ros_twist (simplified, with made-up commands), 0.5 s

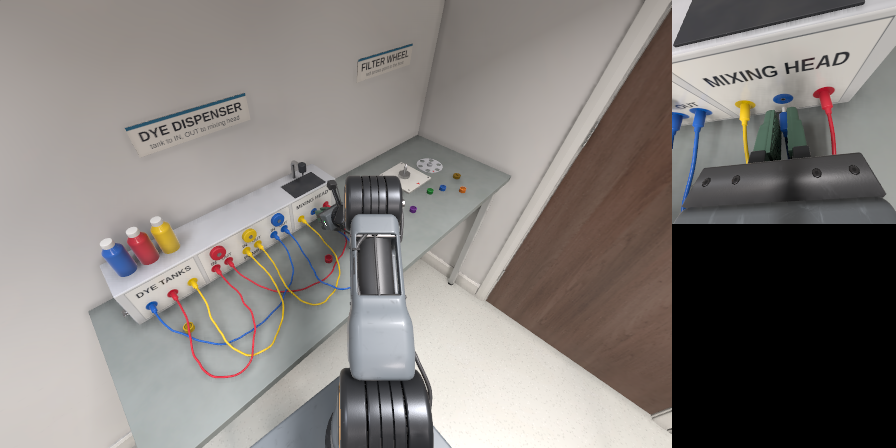R 634 -298 63, 86 8 -50, 10 -100 1, 12. Base. Camera 5 117 747, 57 -43 -70, -60 -80 0

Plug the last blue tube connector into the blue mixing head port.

twist: {linear: {x: 0.013, y: 0.002, z: -0.004}, angular: {x: 0.00, y: 0.00, z: 0.00}}
gripper: {position: 0.000}
cmd_vel: {linear: {x: 0.000, y: 0.000}, angular: {z: 0.000}}
